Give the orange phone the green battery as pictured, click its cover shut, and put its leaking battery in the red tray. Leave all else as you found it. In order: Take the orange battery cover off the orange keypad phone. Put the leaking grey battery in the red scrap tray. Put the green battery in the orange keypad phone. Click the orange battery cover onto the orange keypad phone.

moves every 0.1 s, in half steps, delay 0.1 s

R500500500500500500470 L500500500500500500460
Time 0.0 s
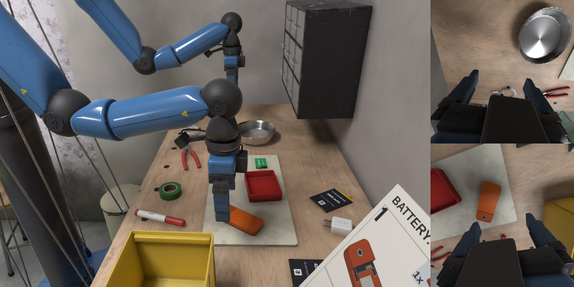C528 R501606377500600500484500401094e423556392 L513591523500600500484500401094e438558514

R502500508 L498502492498500500460
R503500520500502500500 L495504482494500502460
R506502540500506500500 L492508461486500503460
R508504565500510500500 L487516439480500505460
R509506583500512500500 L482520421474500505460
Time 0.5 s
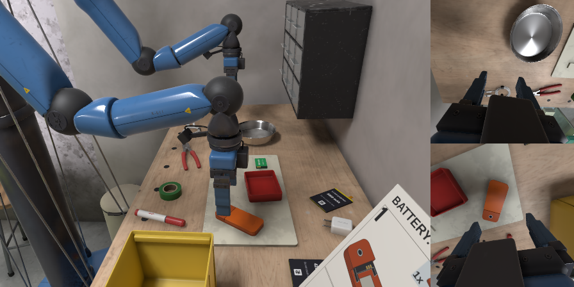C528 R502607384500600500481500402094e423556394 L512593516498600492484492402054e437558513

R511508593500514500500 L481522409468500506460
R513508597500514500500 L481522407468502506468
R514508599502514500500 L481522405468502506500
R514508599502516498500 L481522403465500508500
R513508597500516500500 L479520403465500508500
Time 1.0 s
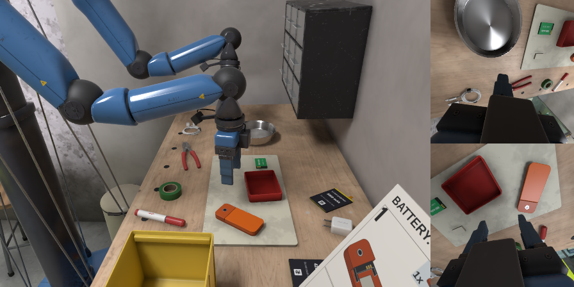C528 R506609410500600500468500405064e426555404 L507599491492593464485463408000e434560510

R513506593500514500500 L479520405466500506500
R511506587502512500500 L481520405466500506500
R508504567502508498500 L481520407466500506500
R506502542500506498500 L481518405468500506500
R503502522 L481518409470500506500
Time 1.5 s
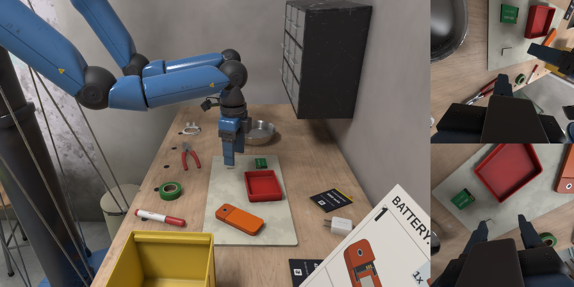C528 R509611432500600500457500410064e431550414 L502605464486576437488435425000e430562506

L483516417470500504500
R500498500502500500500 L488512437476500505500
R500498500 L492508459486500503500
L495502480492500502500
L498500494
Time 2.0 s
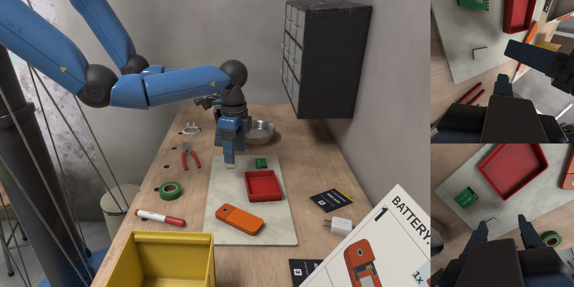C528 R509611434500600500456500410064e431549415 L498609446482561423491421440000e430562503

hold
hold
hold
B502497496
B508490485
B515480472
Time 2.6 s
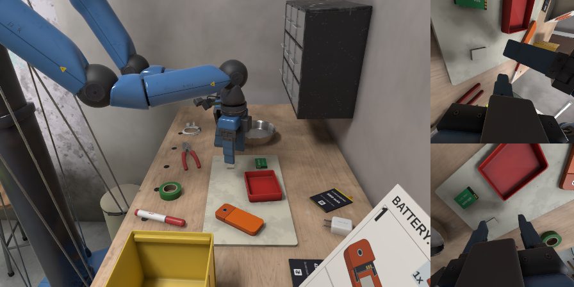C528 R509611433500600500456500410064e432549414 L498609445482560422491420440000e430562502

B521473462
B524469456
B523469456
B520472461
B515480471
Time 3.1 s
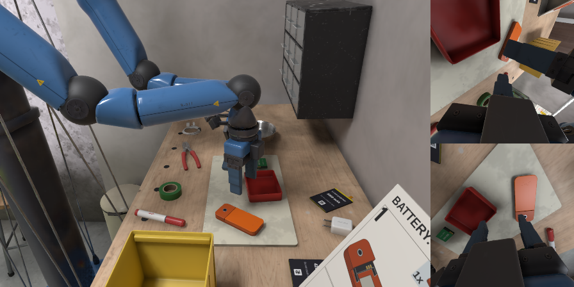C528 R513612395500600500443500418064e433549389 L504609409471560426483420442000e444561476

B507490485
hold
hold
hold
hold
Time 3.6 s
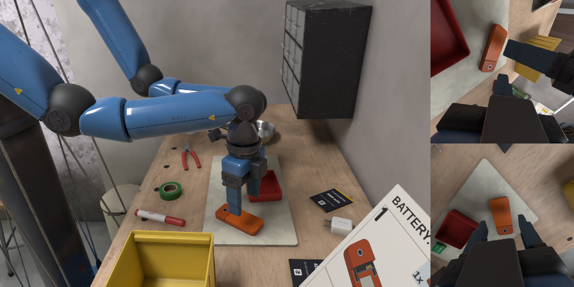C528 R511611382500600500439500421064e432549379 L503609396467560427480420443000e448561466

hold
hold
hold
hold
hold
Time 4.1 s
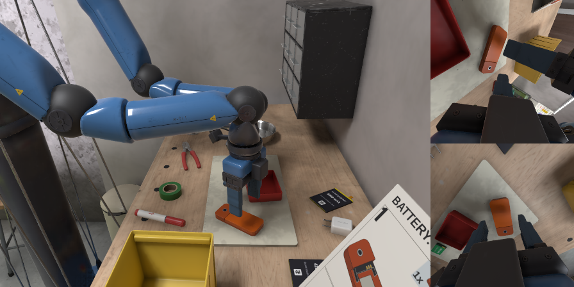C528 R512611381500600500439500421064e432549379 L503609395467560427480420443000e448562465

R500502502 L500500502
R500514500 L500508498
R500528500 L498516494
R500544502 L495530490
R498550504 L493540490
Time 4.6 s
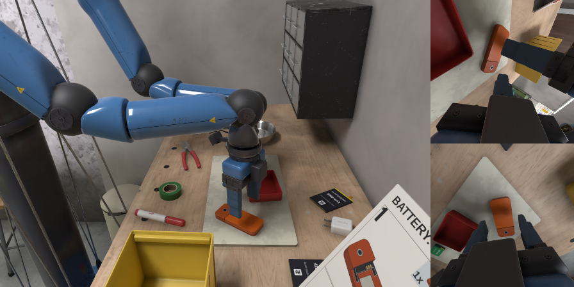C528 R512613383500600500439500421064e432549380 L503610396467560427480420443000e448561465

R498542504 L493536490
R500528504 L495528490
R500512502 L494520492
L494514492500500498500
hold
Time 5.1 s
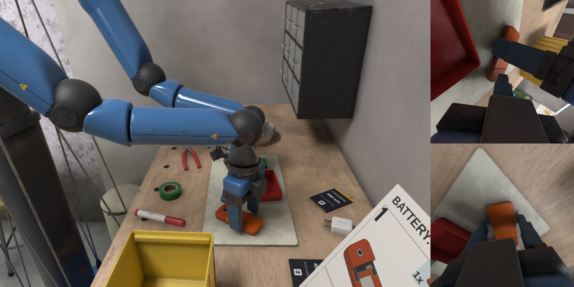C528 R512624383500600500439500421064e434548380 L501619393467560427480420443000e450560464

L498502498
R498500500
hold
hold
R500500498 L500500498
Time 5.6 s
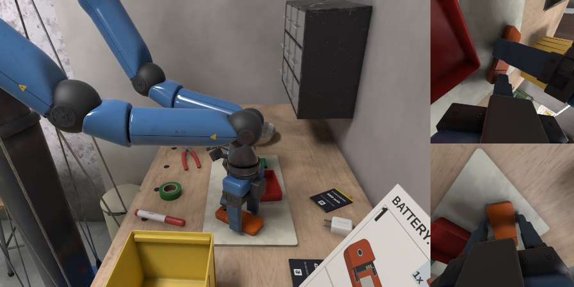C528 R511624383500600500439500421064e433548380 L501620392467560427479420443000e450560463

R500502496 L500500496
hold
hold
hold
R500498500498502500460
R500498500498502500460
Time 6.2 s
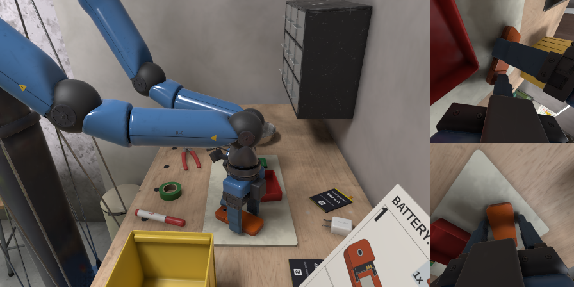C528 R512625383500600500439500421064e434548380 L501621392467560427479420443000e450560463

R500498502500500500460
hold
R500500500
R500500500500500500460
R500500500500500500490 L500502500
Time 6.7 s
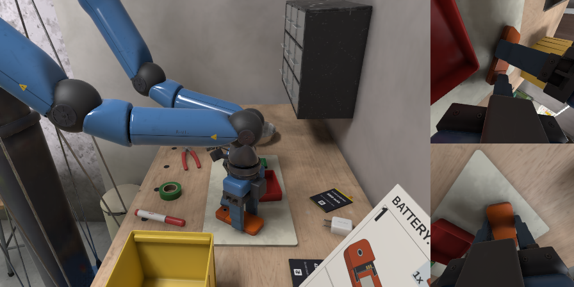C528 R512624383500600500438500421049e434548380 L501621392467560427479420443000e450560463

R500500500500500500490 L500512500
R500498498500500500490 L500520500
R502494498 L500524500
R504490498 L500528500
R506494496 L500528500504500502500
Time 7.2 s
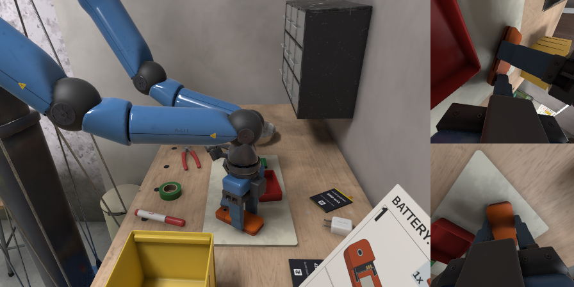C528 R511623383501600499438500421048e434547380 L501621392467559426478419445000e451559463

R506492496
R508490494 L498524500
R508490494 L498520500
R508488496 L498506500
R506488498 L498490500
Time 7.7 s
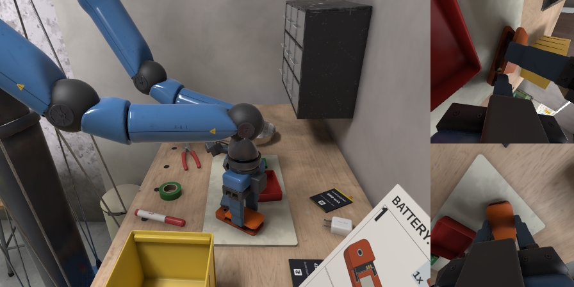C528 R512620382500600499438500421048e434548379 L501621392467558426478419446000e451559463

R504488498 L498472500
R500488500 L500460500
L496474502
L496490500
hold
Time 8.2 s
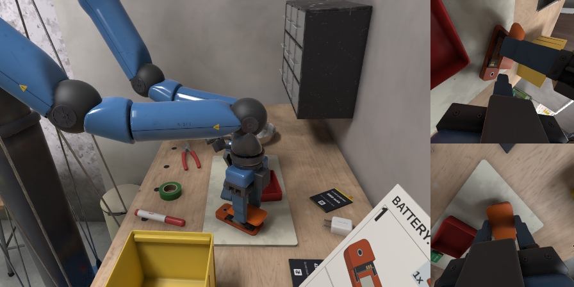C528 R513617382500600500438500421048e434548379 L501615392467560427479420444000e448561464

R500500500
hold
hold
R500490494 L502500498508502494540
R501480482 L506502494519506489540
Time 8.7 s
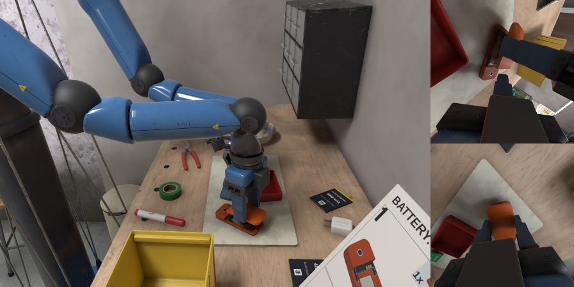C528 R513617382500600500438500421048e433548379 L501615391467560427479420444000e448561464

R506480456 L511506487531510480540
R512482429 L517510481546516471540
R515480411 L523508477556518465540
R517480405 L527506476560520461536
R515482411 L525504479558520463500
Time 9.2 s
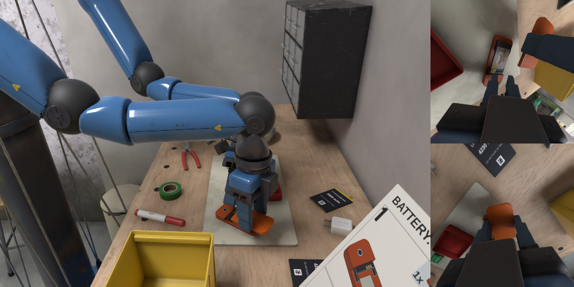C528 R515612367500600500438500421048e436546373 L505617388477587457457451424026e451558455

R513482421 L521500483552516467500
R509486444 L517498489538512474500
R506490466 L510498495523508485500
R503494486 L504500500510504493500
hold
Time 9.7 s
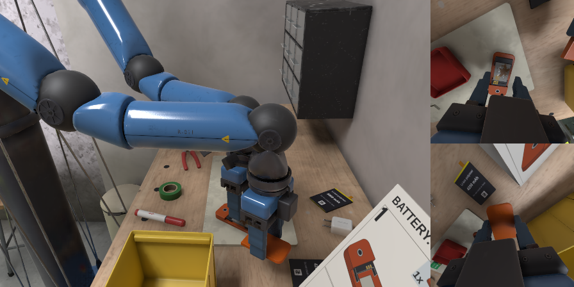C528 R519608348500600500439500421048e441540364 L510617383499600498439498421048e454550439

R500500502
hold
hold
hold
L498500498
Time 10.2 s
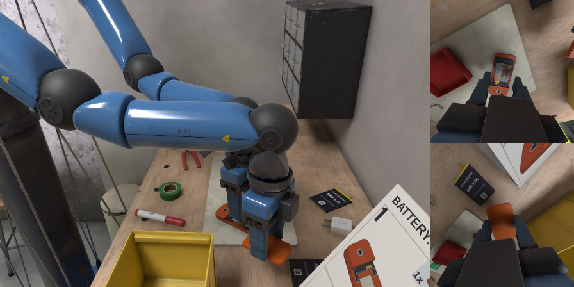C528 R519608348500600499438500421048e441540364 L511617383500600499438500421048e453550439

R500498498
hold
hold
hold
L500506500502500500497
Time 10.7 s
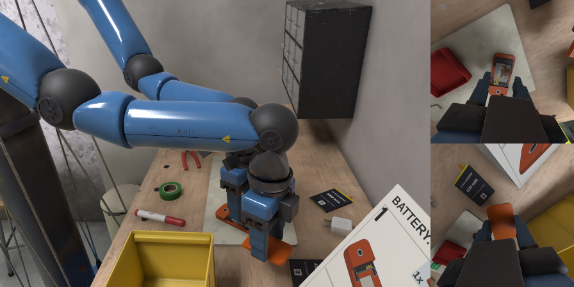C528 R519608348500600500438500421048e441539364 L510618383500600499438500421048e453550439

L500514500
L500522502
L500526502
L500522502
L500516500
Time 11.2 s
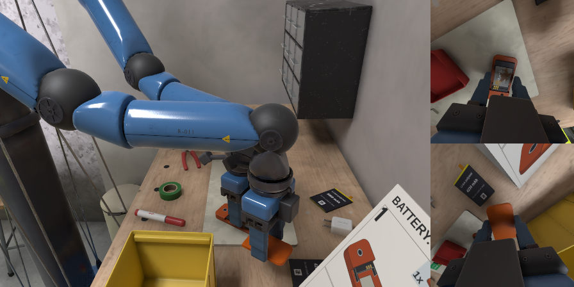C528 R519608348500600500438500421048e441539364 L510623383500600500438500421045e454549438

L500508500
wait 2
L498500502500500500460
L500500502500500500460
L500500500500500500460
hold
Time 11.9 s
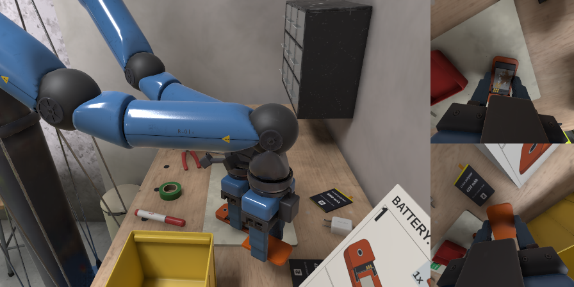C528 R519608348500600500438500421048e441539364 L511625384500600500438500421045e454549438

L498498500500500500462
hold
L500498500
L500490500500496500500
L502478502500490500500
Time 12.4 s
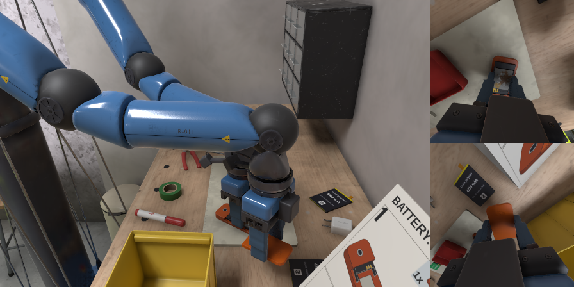C528 R519608348500600500438500421048e441539364 L511624383500600500439500421033e454549438

L507470514500474500500
L514468529500454500500
L525480553500436500500
L534494574500428500500
L539500582500426500500
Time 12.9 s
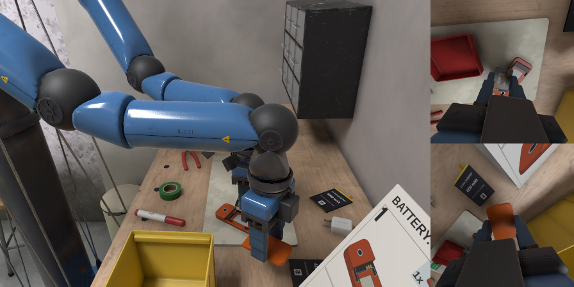C528 R519608348500600500438500421048e441539364 L515618392500600500476500403033e454551442

L539502582500426500500
L536500576500430500500
R498500500 L532500566500440500500
L523498547502458500500
L512498529502474500500
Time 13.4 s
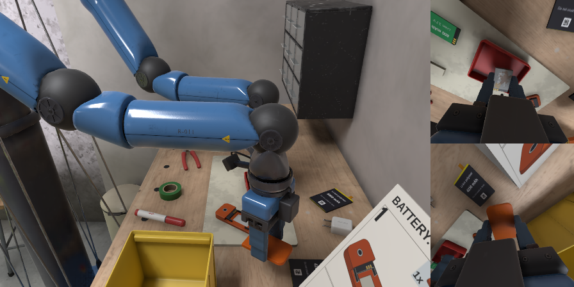C528 R519608348500600500438500421048e441540364 L525618413500600499539500408033e456554453

L505498512500488498500
L502500502
L500500500500500500500
hold
hold
L500508500
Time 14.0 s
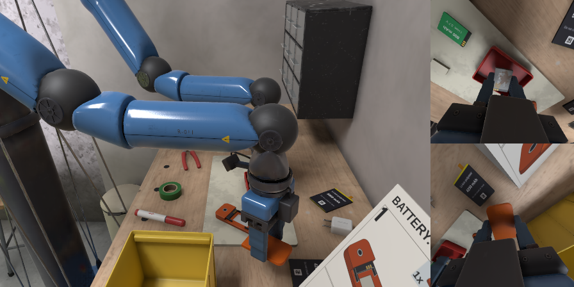C528 R519608348500600500438500421048e441540364 L526618415500600500546500411033e456555454

L500516498
L498524498
L498528498
L500524500
L500516500
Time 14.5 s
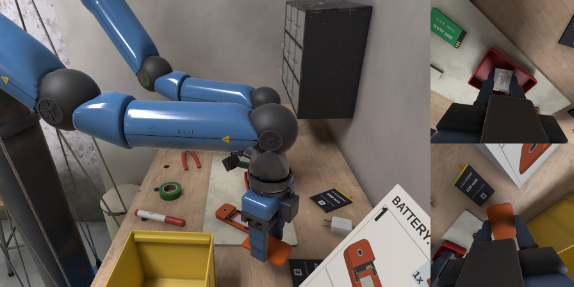C528 R519608348500600500438500421048e441540364 L526624415500600500546500411033e457554454

hold
hold
hold
L500500500500500500512
hold
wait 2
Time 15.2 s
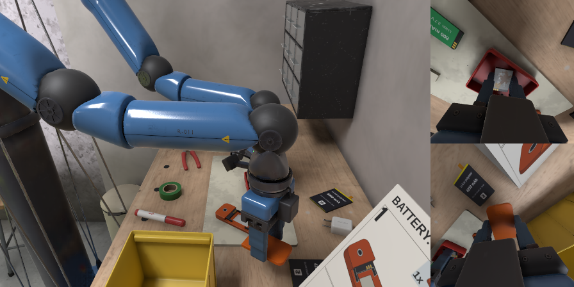C528 R519608348500600500438500421048e441540364 L526626415500600500546500411034e457554453

hold
hold
L498498500
L498488500
L500476502500496500500
L501466512500480500500
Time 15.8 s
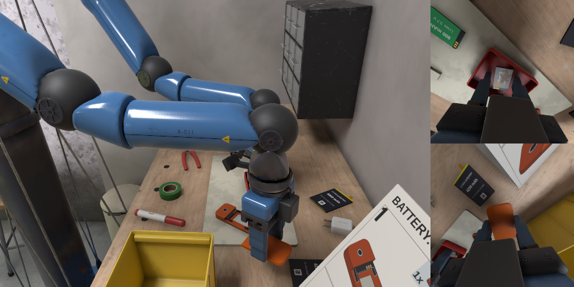C528 R519608348500600500438500421048e441540364 L526624415500600500547500411045e457554454

L503464526500462500500
L505478552500444500500
L508492575500432500500
L509500583500428500500
L509500583500428502500
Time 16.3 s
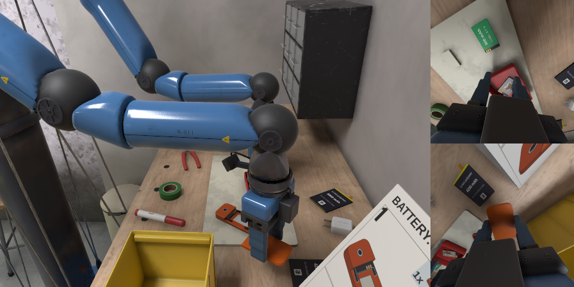C528 R519608348500600500438500421048e441540364 L528618428500600500582500443045e454557459

L508500577500432500500
L506500566502440500500
L503500546502458500500
L502500528502476500500
L501500512500488500500
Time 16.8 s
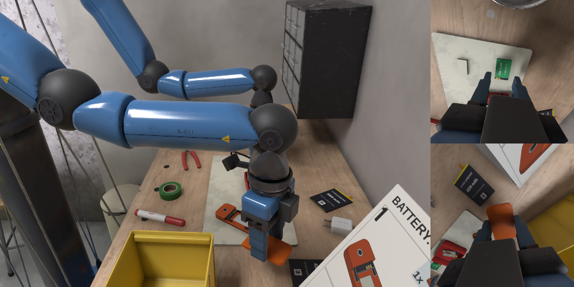C528 R519608348500600500438500421048e441540364 L530618446500600500600500494045e453560467

hold
hold
L500508500
L500518502
L500528504
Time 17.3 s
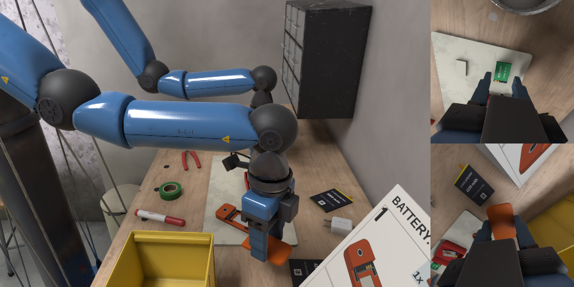C528 R519608348500600500438500421048e441540364 L530620447500600500600500497045e453560468

L500532502500498500500
L498528502
L498518500
L500508500
L500502500
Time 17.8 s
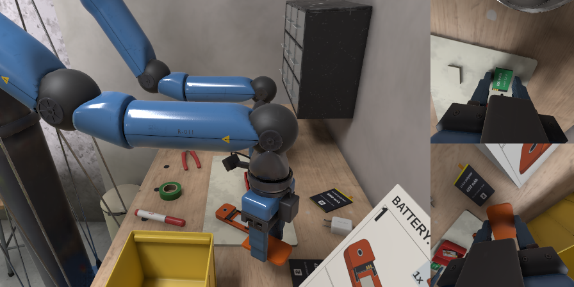C528 R519608348500600500438500421048e441540364 L530627447500600500600500498045e453559468

hold
hold
L498500500500500500460
L498500500500500500460
L500498500500500500460
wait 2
L500500500500500500465
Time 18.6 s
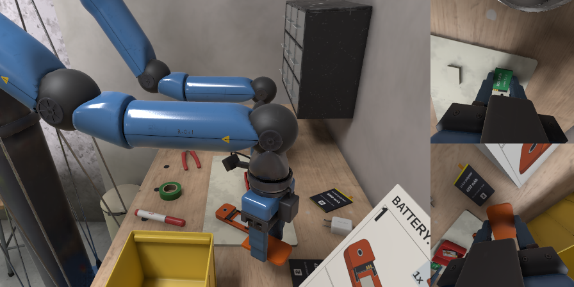C528 R519608348500600500438500421048e441540364 L530627447500600500600500498034e453559468

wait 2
L500494500
L500484500500504500500
L498472496502518498500
L497462490502538498500
L490464471502554498500
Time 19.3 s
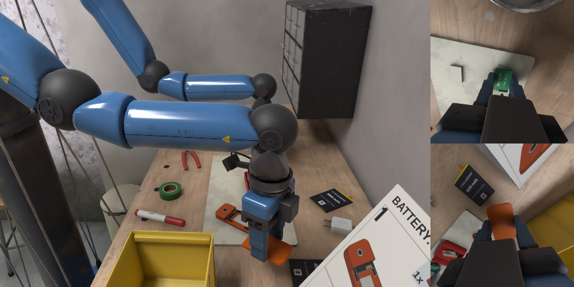C528 R519608348500600500438500421048e441540364 L530623447500600500600500492033e453560467

L483478447502566498500
L478492427502574498500
L477498419500574498500
L477498417500574498500
L477498419500574496500
